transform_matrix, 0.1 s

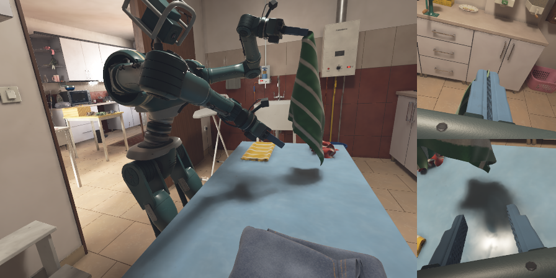R 499 -25 959, 65 44 -62, 51 -86 -7, 50. L 575 91 1320, 97 0 -26, 0 -100 0, 2. Base. Camera 574 -763 1172, -40 88 -25, 91 40 -8
right matrix: 0.558 0.511 0.654 0.499 0.268 -0.857 0.441 -0.025 0.785 -0.071 -0.615 0.959; gripper: 0.050
left matrix: 0.262 -0.001 0.965 0.575 -0.005 -1.000 0.000 0.091 0.965 -0.005 -0.262 1.320; gripper: 0.002
base: 0.000 0.000 0.000

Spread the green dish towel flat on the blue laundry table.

right matrix: 0.478 0.568 0.671 0.505 0.272 -0.821 0.502 0.006 0.835 -0.058 -0.547 0.960
left matrix: 0.262 -0.001 0.965 0.575 -0.006 -1.000 0.000 0.090 0.965 -0.006 -0.262 1.320; gripper: 0.000
